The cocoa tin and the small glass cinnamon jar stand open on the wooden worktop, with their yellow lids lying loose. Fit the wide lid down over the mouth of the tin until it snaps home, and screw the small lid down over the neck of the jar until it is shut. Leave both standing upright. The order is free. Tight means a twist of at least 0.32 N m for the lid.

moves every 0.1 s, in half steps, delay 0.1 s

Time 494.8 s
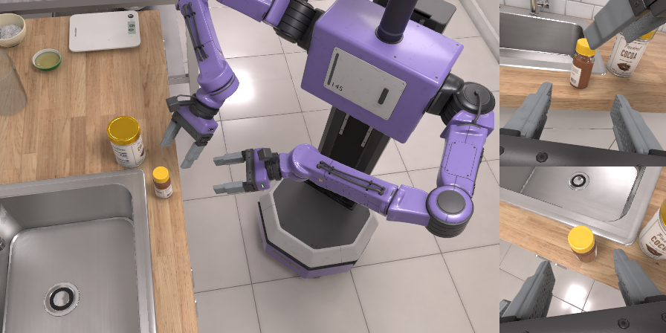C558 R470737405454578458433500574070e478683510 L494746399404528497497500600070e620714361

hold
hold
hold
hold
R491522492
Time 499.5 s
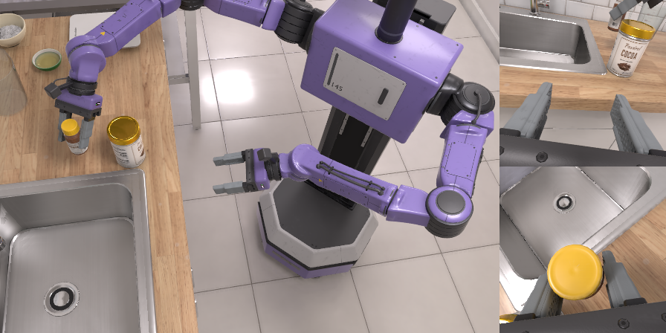C558 R407740415478578441406500535046e475695511 L494746399404528497497500600070e620714361

R483582507500492500500
R490562503500494500500
R497546502
R501526502
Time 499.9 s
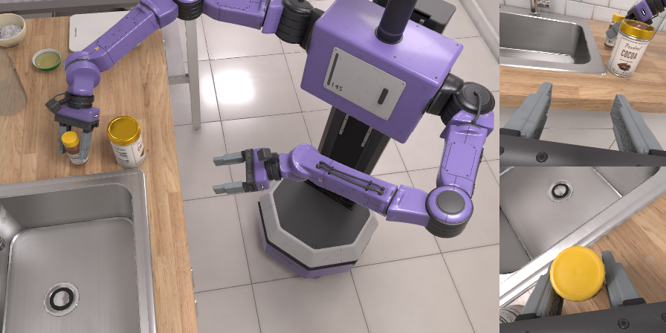C558 R403756417482578439404500529045e473700507 L494746399404528497497500600070e620714361

hold
hold
hold
R500502500
R500502500500500500525
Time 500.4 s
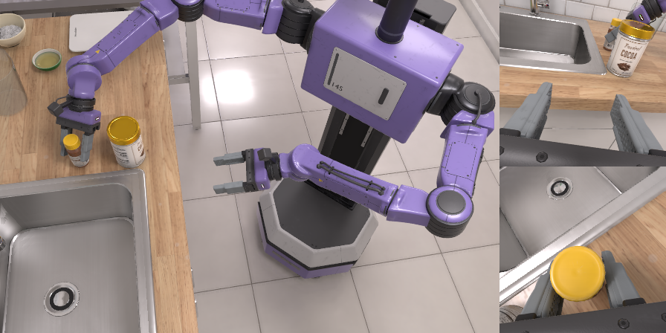C558 R403758417482577439404500528045e473702507 L495746399404528497497500600070e620714361

hold
hold
hold
hold
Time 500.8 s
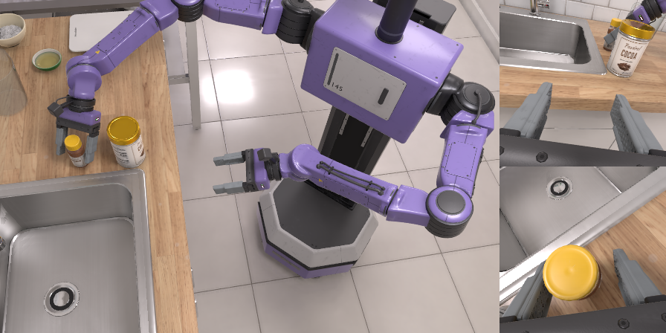C558 R403758417482577439404500528070e473702507 L494746399404528497497500600070e620714361

hold
R501496502
R505482513
R510460529
R515436547
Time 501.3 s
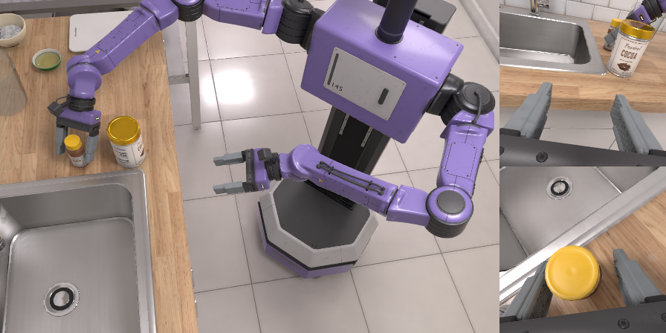C558 R403758418482577439404500528070e473701508 L494746399404528497497500600070e620714361

R517418557
R519410556
R516410548
R514420540
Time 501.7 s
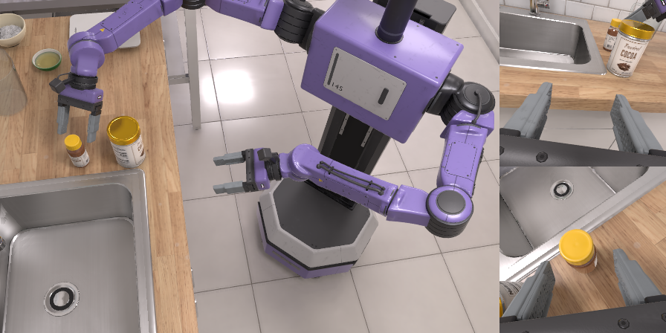C558 R406745426482577439404500528070e476700519 L494746399404528497497500600070e620714361

R511432531
R508456521
hold
hold
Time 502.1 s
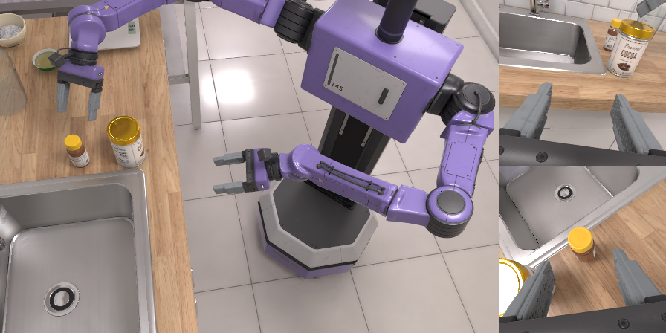C558 R408732432482577439404500528070e477699524 L494746399404528497497500600070e620714361

hold
hold
hold
hold
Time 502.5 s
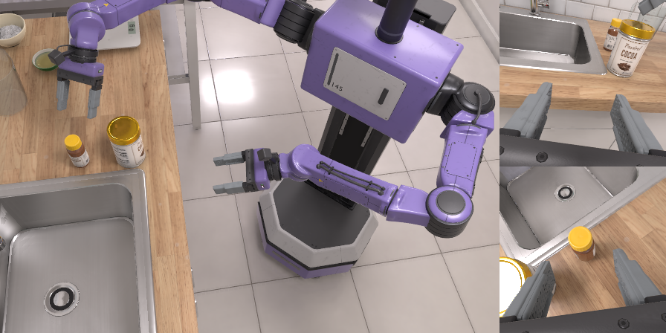C558 R408732433482577439404500528070e478699524 L494746399404528497497500600070e620714361

hold
hold
hold
hold
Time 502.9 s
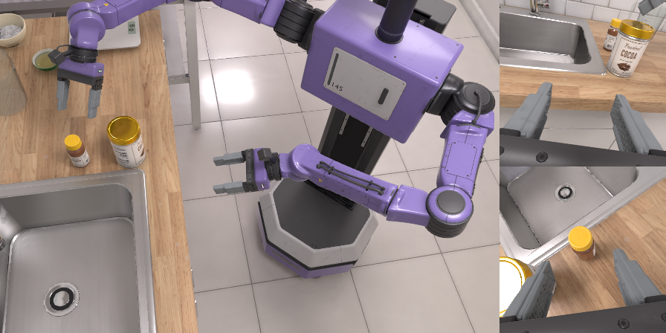C558 R408732433482577439404500528070e478699524 L494746399404528497497500600070e620714361

hold
hold
hold
hold
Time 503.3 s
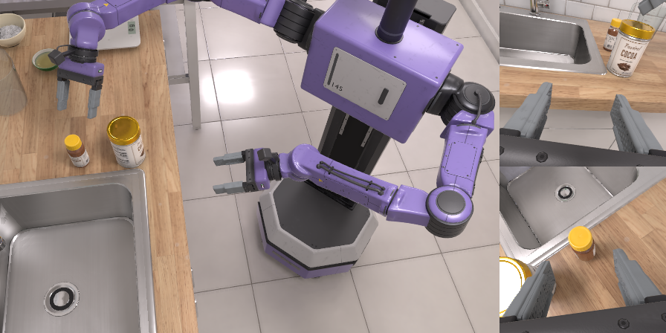C558 R408732433482577439404500528070e478699524 L494746399404528497497500600070e620714361

done
